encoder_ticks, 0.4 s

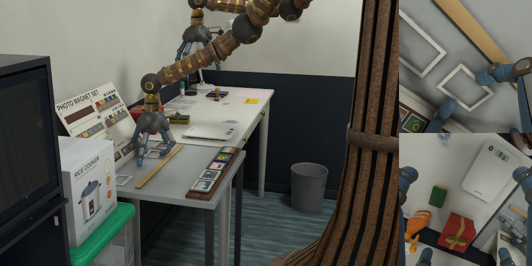R joints 35 52 -73 83 50 -99 -51, 745 -177 302, 0 0 -100, 0 100 0, 195, tips 0 -110 179, 109 0 179, 0 109 179, -109 0 179. L joints -35 46 92 51 -53 -63 -11, 706 213 6, 0 0 -100, -96 -26 0, 50, tips 0 35 165, 138 0 164, 0 -35 165, -137 0 165. Torso joints 597. Base. Camera -343 1548 631, 50 -81 -30, -85 -53 0
2441,2644,1217,2993,2616,925,1473,195,0,-110,179,109,0,179,0,109,179,-109,0,179,1645,2569,3093,2631,1443,1336,1928,50,0,35,165,138,0,164,0,-35,165,-137,0,165,597,0,0,2048

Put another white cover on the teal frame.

2441,2643,1217,2993,2616,924,1473,195,0,-110,179,109,0,179,0,109,179,-109,0,179,1639,2570,3095,2641,1445,1331,1925,47,0,35,165,136,0,166,0,-34,165,-135,0,166,597,0,0,2048
